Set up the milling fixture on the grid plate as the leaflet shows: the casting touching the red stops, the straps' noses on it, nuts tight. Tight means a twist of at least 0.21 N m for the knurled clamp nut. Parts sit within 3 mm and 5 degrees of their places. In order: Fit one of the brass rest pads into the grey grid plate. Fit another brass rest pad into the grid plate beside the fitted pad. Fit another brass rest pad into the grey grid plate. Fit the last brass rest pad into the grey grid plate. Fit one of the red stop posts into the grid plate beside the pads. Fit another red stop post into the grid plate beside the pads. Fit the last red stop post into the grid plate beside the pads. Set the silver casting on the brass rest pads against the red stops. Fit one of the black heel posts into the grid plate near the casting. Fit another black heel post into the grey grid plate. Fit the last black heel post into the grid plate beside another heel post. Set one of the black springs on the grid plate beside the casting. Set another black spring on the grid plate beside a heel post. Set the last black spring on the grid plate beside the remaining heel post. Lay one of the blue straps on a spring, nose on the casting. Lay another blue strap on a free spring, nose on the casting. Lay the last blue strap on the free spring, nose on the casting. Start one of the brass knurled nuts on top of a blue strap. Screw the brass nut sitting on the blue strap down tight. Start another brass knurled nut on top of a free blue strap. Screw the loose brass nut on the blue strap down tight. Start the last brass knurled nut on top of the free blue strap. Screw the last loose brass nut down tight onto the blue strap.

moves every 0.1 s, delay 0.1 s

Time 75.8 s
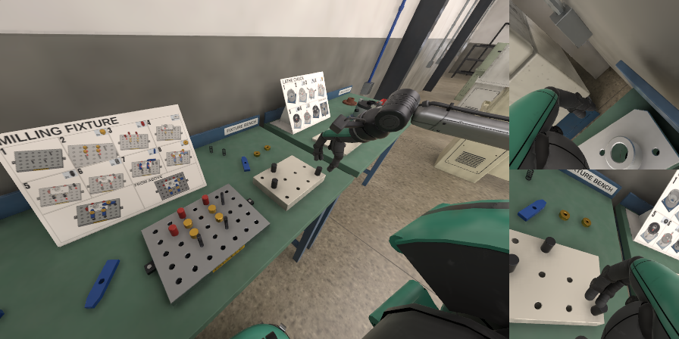C540 R555576350500600501471499596040t515519624i524574625m506574625r490540566l479539560e621527265 L315604292500600500583500556096t515512623i524395624m506394625r490460566l479461560e391542241 E474535

L499504497499501500500
L499508497t500495501i500502500m500501500
L499512498t500499501m500502500
L500516499
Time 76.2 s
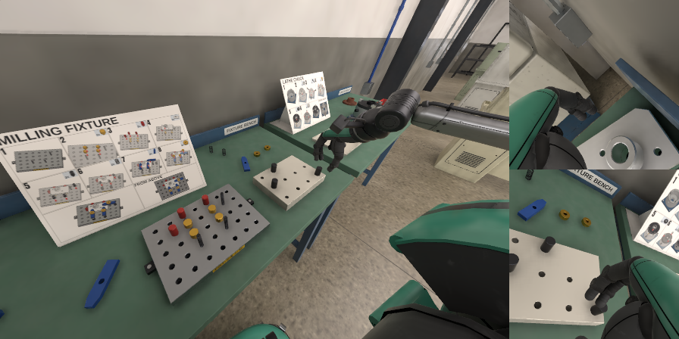C540 R555576350500600501471499596040t515519624i524574625m506574625r490540566l479539560e621527265 L315605291500600499583500555093t515507624i524400625m506398625r490460566l479461560e391542241 E474535

L500518500
L500517500
L500516500
L500513500
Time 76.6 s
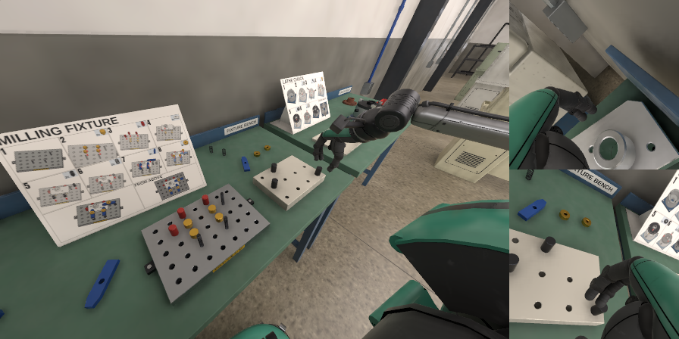C540 R555576350500600501471499596040t515519624i524574625m506574625r490540566l479539560e621527265 L315613291500600499583500555093t515507624i524399625m506399625r490460566l479461560e394547244 E474535

L501508500
L500504500
Le499500499
hold
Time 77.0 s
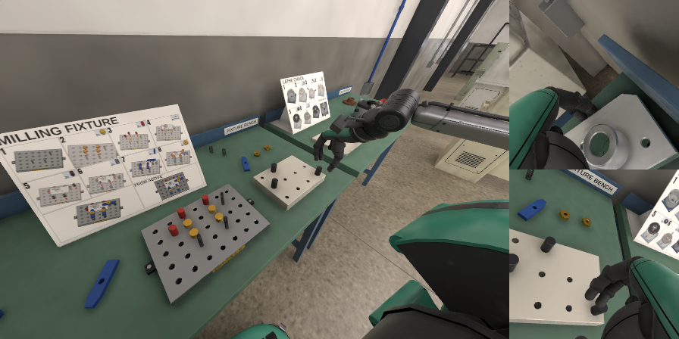C540 R555576350500600501471499596040t515519624i524574625m506574625r490540566l479539560e621527265 L314617290500600499583500555093t515507624i524399625m506399625r490460566l479461560e397551247 E474535

hold
Li500502500m500501500
Lt500496500i500506500m500505500
hold
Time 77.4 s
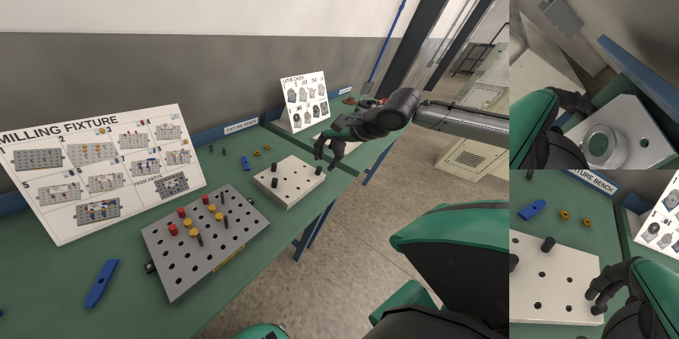C540 R555576350500600501471499596040t515519624i524574625m506574625r490540566l479539560e621527265 L315617290500600499583500555090t515506625i524402625m506401625r490460566l479461560e396550246 E474535

Lt500496500i500505500m500505500
Lt500496500i500501500m500505500
Lt500496500m500505500
Lt500489501i500507501m500505500l500500499
Lt501471500i499517501m500514499r500500497l500500498
Lt502454496i498525500m500522498l501500497
L501492499t502452494i498526499m500524497r500500497
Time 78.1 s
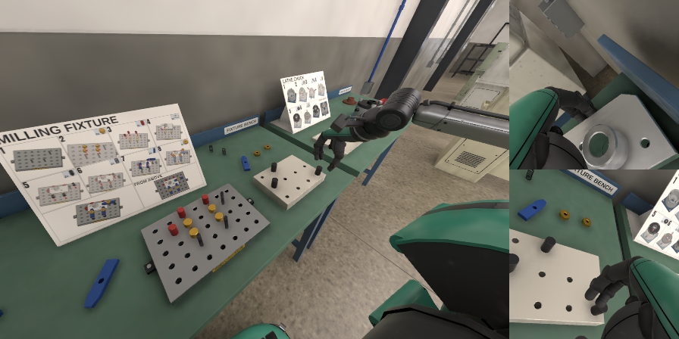C540 R555576350500600501471499596040t515519624i524574625m506574625r490540566l479539560e621527265 L315617290500600499583501555080t515501625i524406625m506406625r490460565l479461559e396550246 E474535

L503481498t503452493i498527499m500524497r500500497l501499497
L507472494r500500497
L516467488m500524496l500500498
L523467483r500500497l500500498
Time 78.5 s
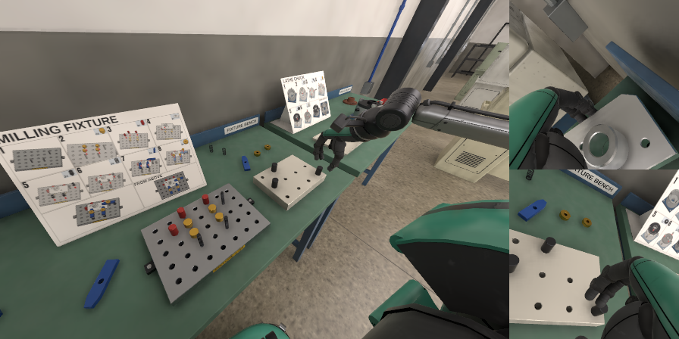C540 R555576350500600501471500596040t515519624i524574625m506574625r490540566l479539560e622527264 L317611289500600499583501555078t515500625i524406625m506406625r490460561l479460556e390543237 E474535

L529468480
L535468478500501499500r500499497l500499498
L540469479500506499500
L542472482499511499500
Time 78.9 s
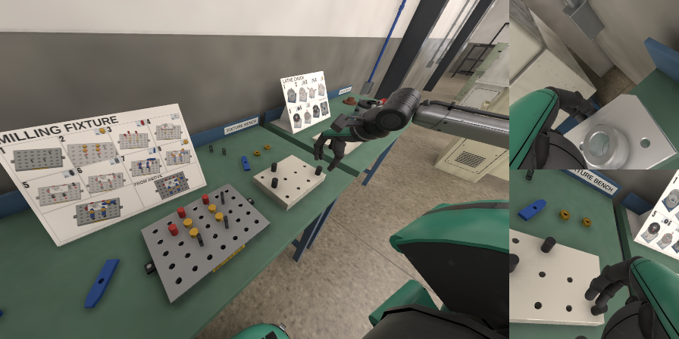C540 R555576350500600501471500596040t515519624i524574625m506574625r490540566l479539560e621527265 L329598282499600500584501555078t515500625i524406625m506406625r490460559l479460553e381533217 E474535

L537478489499515499500r500499499l500499498
L531485496500518499500
L526491501500519499500
L522494504499519499500r500499499l500499499
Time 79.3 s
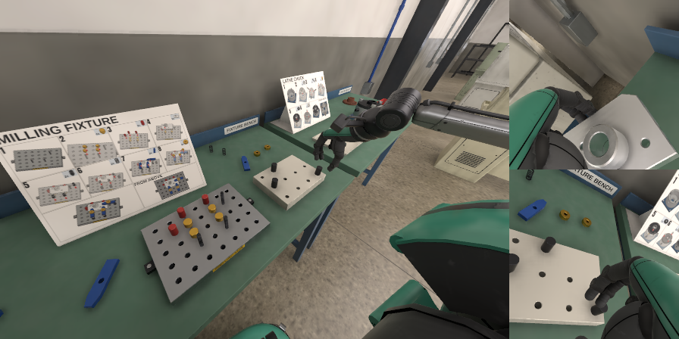C540 R555576350500600501471499596040t515519624i524574625m506574625r490540566l479539560e621527265 L345589277499600500593501536078t515500625i524406625m506406625r490459557l478459551e379530202 E474535

L520497505499518499500
L519497506500518500500
L518497506500519500500
L518497506500519500500e500498489
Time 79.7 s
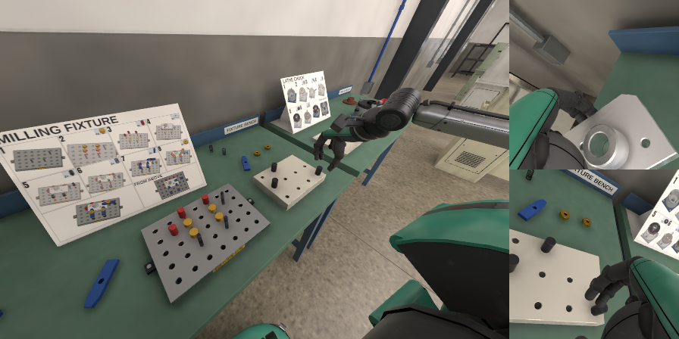C540 R555576350500600501471500596040t515519624i524574625m506574625r490540566l479539560e621527265 L354589279499600499600501509078t515500625i524406625m506406625r490458556l478458551e379531196 E474535

L518498505501519499500
L519498506501519499500
L518498505500518500500
L518497506500518500500
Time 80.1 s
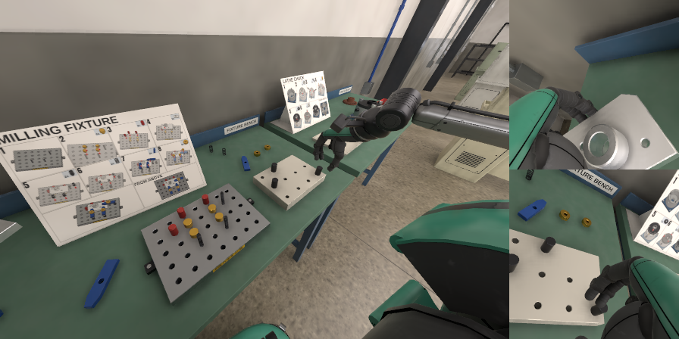C540 R555576350500600501471499596040t515519624i524574625m506574625r490540566l479539560e621527265 L362589282500600500597500476078t515500625i524406625m506406625r490458556l478458551e379532191 E474535

L518497506500519500500
L518498505500519500500
L518498505500519500500
L518498506500519500500
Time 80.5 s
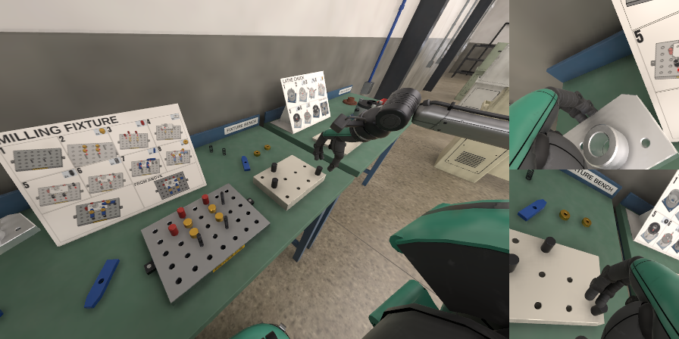C540 R555576350500600501471500596040t515519624i524574625m506574625r490540566l479539560e621527265 L370589285499600499587500450078t515500625i524406625m506406625r490458556l478458551e379533188 E474535

L518497506501518500500
L519497506501518499500
L518498505500519499500
L518498505500519500500
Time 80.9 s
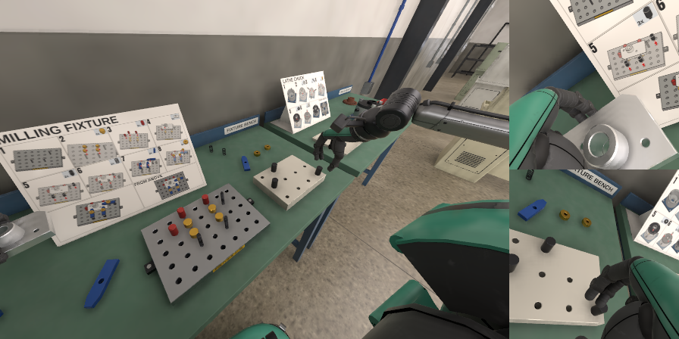C540 R555576350500600501471500596040t515519624i524574625m506574625r490540566l479539560e621527265 L378588288500600500569500428078t515500625i524406625m506406625r490458556l478458551e380534186 E474535

L518498506500518500500
L518497506500518500500
L519497506500519499500e499496500
L518498506501519499500
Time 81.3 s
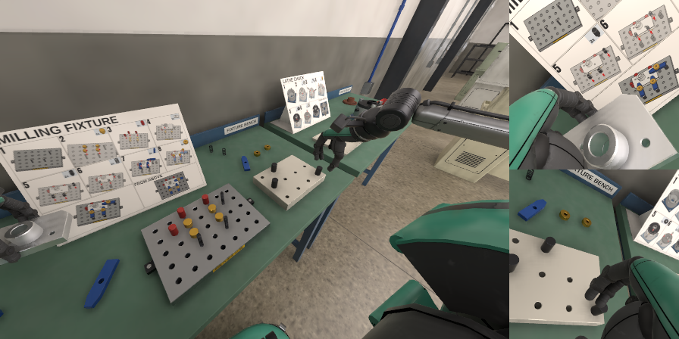C540 R555576350500600501471499596040t515519624i524574625m506574625r490540566l479539560e621527265 L385589290499600499549500413078t515500625i524406625m506406625r490458556l478458551e380534186 E474535

L518497506501519500500
L518498505500519500500
L518497506500518500500
L518498506500518499500
